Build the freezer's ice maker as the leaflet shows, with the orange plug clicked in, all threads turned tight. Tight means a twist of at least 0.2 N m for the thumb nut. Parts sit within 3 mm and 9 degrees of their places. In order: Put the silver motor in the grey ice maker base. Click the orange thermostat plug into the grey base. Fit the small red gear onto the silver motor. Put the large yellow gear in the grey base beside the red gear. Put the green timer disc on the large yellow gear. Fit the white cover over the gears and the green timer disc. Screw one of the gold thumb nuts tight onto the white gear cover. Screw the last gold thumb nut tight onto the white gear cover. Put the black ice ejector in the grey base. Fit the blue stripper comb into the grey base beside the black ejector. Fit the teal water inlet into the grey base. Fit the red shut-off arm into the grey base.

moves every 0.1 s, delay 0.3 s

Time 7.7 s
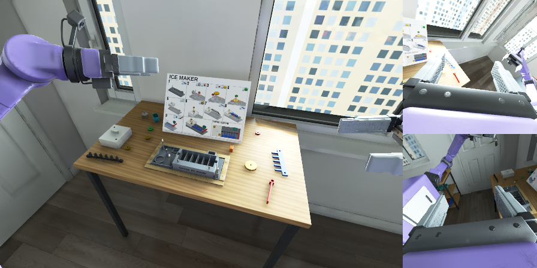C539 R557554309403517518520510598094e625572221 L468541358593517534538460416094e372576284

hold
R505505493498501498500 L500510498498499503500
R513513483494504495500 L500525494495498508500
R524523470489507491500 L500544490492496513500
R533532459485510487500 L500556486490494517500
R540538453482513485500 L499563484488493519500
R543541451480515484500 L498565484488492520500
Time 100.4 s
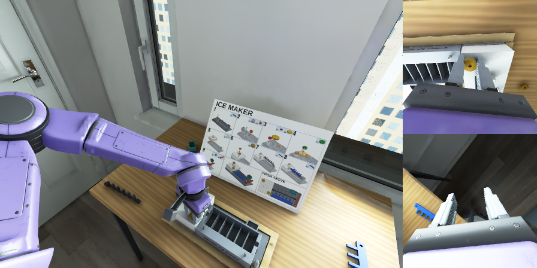C539 R646606240535593511531500405056e602575156 L489644324499600500435500576025e416550316

L500500500500477500510
L500500500500454500507
L500500500501433500500
L500500500501426500500
L500500500501424500500e496508502
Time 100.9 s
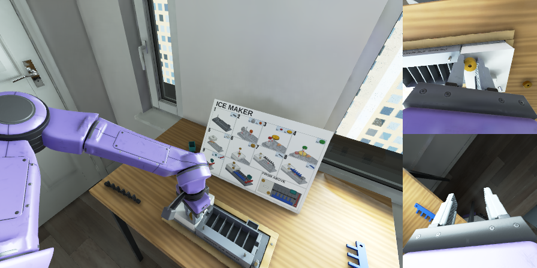C539 R646606240535593511531500405056e602575156 L489644324499600500429500570025e415550316

L500500500501424500500
L500500500500424500500
L500500500500423500500
L500500500501423500500
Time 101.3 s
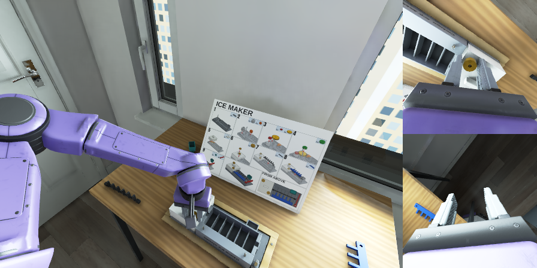C539 R646606240535593511531500405056e602575156 L489644324499600500400499499032e414552317

L500500499501423500500
L500500499501424500500
L500500500501424500500
L500500500501424500500
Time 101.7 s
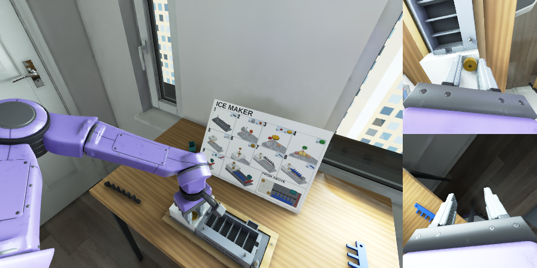C539 R646606240535593511531500405056e602575156 L489644324499600500434499425032e414554317

L500500500501423500500
L500500500501423500500
L500500500501423500500
L500500500500424500500
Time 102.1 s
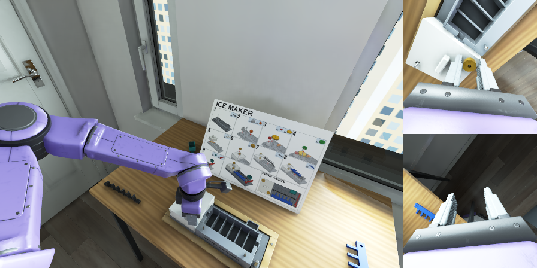C539 R646606240535593511531500405056e602575156 L489645324499600500511500401032e413556318

L500500500501424500500
L500500500501424500500
L499500500501423500500
L500500500501423500500
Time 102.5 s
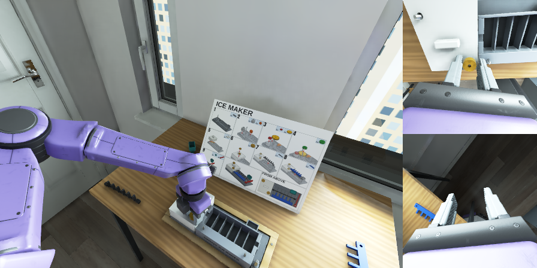C539 R646606240535593511531500405056e602575156 L489645324499600500581501442032e412559318

L500500500501423500500
L500500500501424500500
L500500500501424500500
L500500500501424500500
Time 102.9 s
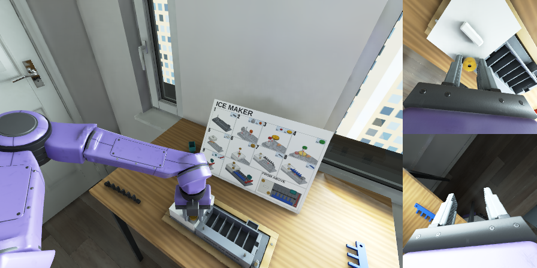C539 R646606240535593511531500405056e602575156 L489644324499600500598501521032e411561319

L500500500500427500500
L500500500500446500500
Le496508500
hold
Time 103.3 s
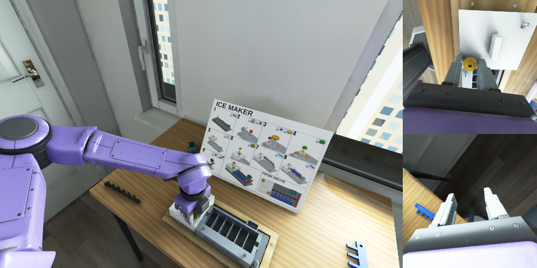C539 R646606240535593511531500405056e602575156 L489644324499600500550500586032e410564319

L500500500500497500468
hold
hold
hold
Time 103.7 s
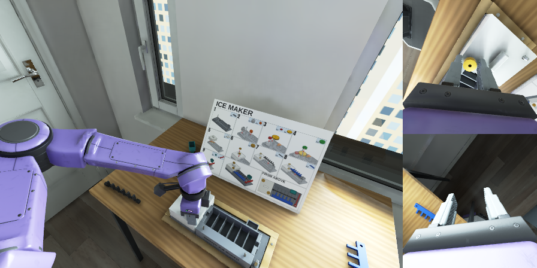C539 R646605240535593511531500405056e602575156 L489644324499600500516501599032e409566319

L500500500500504500500
L500500500500524500500
L500500500500546500500
L500500500500565500500
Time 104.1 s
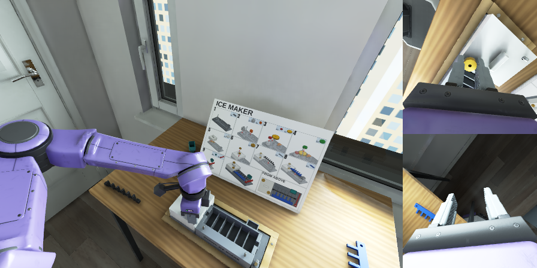C539 R646605240535593511531500405056e602575157 L489644324499600500516501599024e409566319

L500500500499573500500
L500500500499576500500
L500500500499576500500
L500500500499576500500
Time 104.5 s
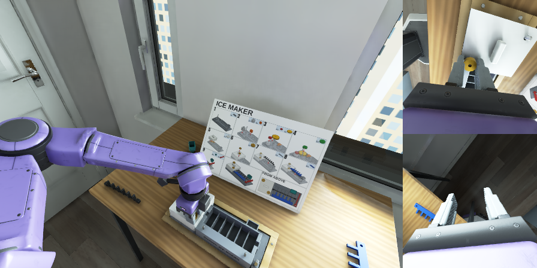C539 R647605240535593511531500405056e602575157 L489644324499600500567501574024e410564319

L500500500500576500500
L500500500500577500500
L500500500500577500500
L500500500499577500500
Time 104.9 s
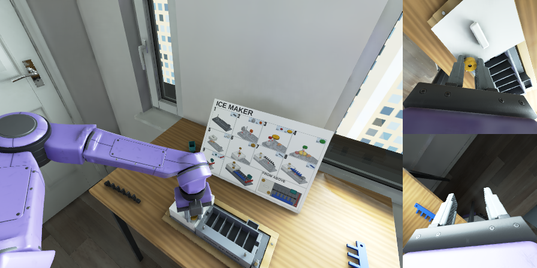C539 R647605240535593511531500405056e602575157 L489644324499600500600501501024e411561318

L501500500499576500500
L501500500499576500500
L501500500499576500500
L501500500499577500500
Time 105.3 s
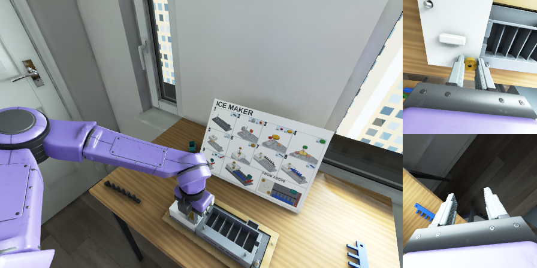C539 R647605240536593511531500405056e602575156 L489644324499600500568501426024e412558318

L501500500499577500500
L501500500499577500500
L501500500499577500500
L501500500499577500500
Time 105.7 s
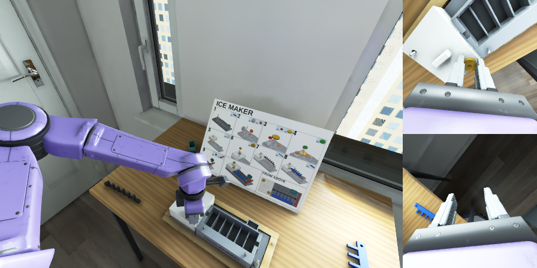C539 R647605240536593511531500405056e602575156 L489644324499600500491500400024e413555318

L501500500499577500500
L501500499499576500500
L501500499499576500500
L501500499499576500500
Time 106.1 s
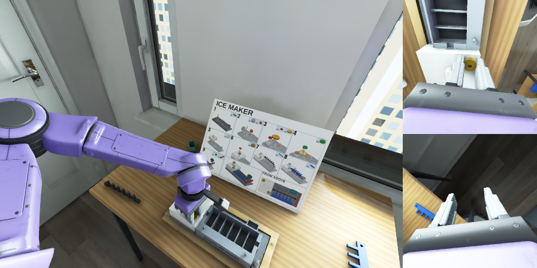C539 R647605240536593511531500405056e602575157 L489644325499600501420500440024e414553317

L500500499499577501500
L500500499499577501500
L500500499499573501500
L500500499499553500500
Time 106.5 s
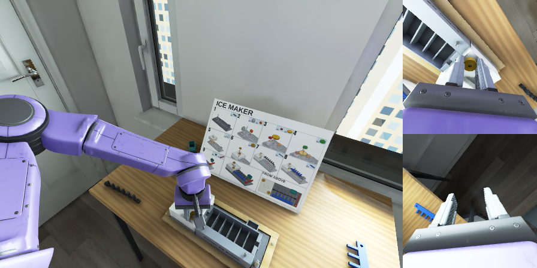C539 R647605240536593511531500405056e602575156 L489644324500600500402500519024e415551316

L500500499500531500500
L500500499500512500500
hold
hold
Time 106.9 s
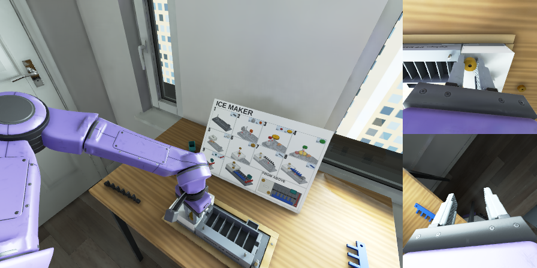C539 R646605240535593511531500405056e602575156 L489644324499600500434499575024e416550316

hold
L500500500500478500510
L500500500500456500507
L500500500500437500500
L500500500500430500500
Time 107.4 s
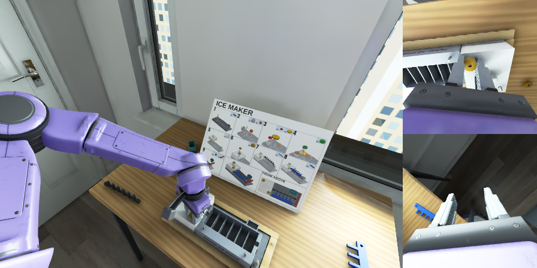C539 R646605240535593511531500405056e602575156 L489644324499600500434499575029e416550316

L500500500501429500500
L500500500501428500500
L500500500501428500500
L500500500501428500500
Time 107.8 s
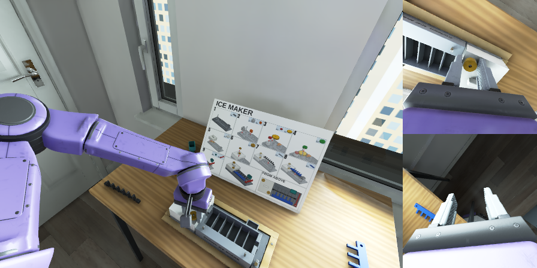C539 R646605240535593511531500405056e602575156 L489644324499600500401499514031e415551317

L500500500501428500500
L500500500501428500500
L500500500501428500500
L500500500500428499500e494510502
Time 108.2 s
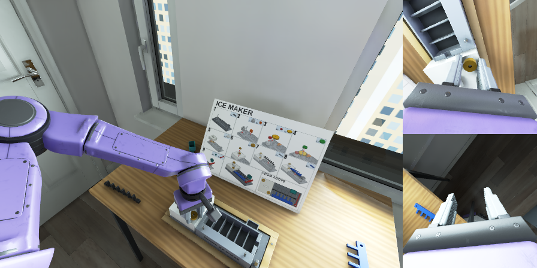C539 R646605240535593511531500405056e602575157 L489644324499600500420499440031e414553317

L500500500500428499500
L500500500501428500500
L499500500501428500500
L500500500501428500500
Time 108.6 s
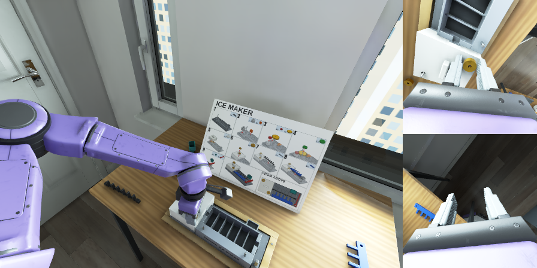C539 R646606240535593511531500405056e602575157 L489645324499600500486500401031e413555318

L500499500501429500500
L500500499500429500500
L500500500500428500500
L500500500501428500500
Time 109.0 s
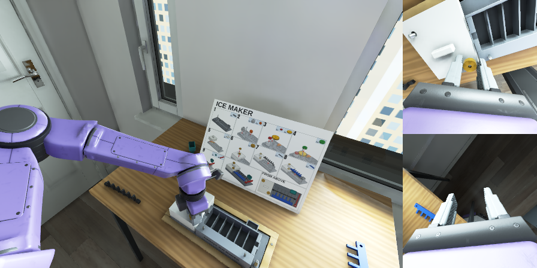C539 R646606240535593511531500405056e602575156 L489645324499600500560500420031e412558318

L500500500501428500500
L500500500501428500500
L500500500501428500500
L499500500500432500500
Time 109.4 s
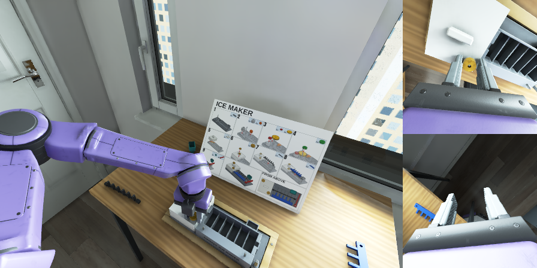C539 R646606240535593511531500405056e602575156 L489645324499600500599501486031e411560318

L500500500500450500500
L500500500500471500500
hold
L500500500500497500469
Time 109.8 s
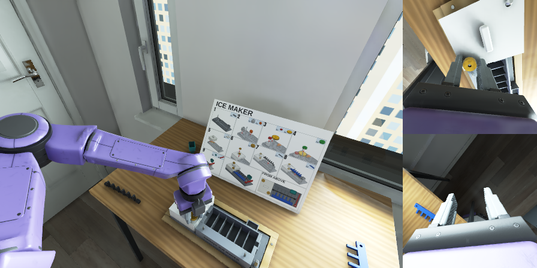C539 R646606240535593511531500405056e602575156 L489645324499600500583501556031e410562319

hold
hold
hold
L500500500500504500500
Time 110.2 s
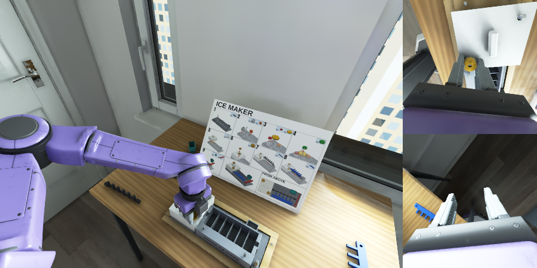C539 R646606240535593511531500405056e602575156 L489645324499600500576501564024e410563319

L500500500500523500500
L500500500500546500500
L500500500500565500500
L500500500499573500500
L500500500499575500500
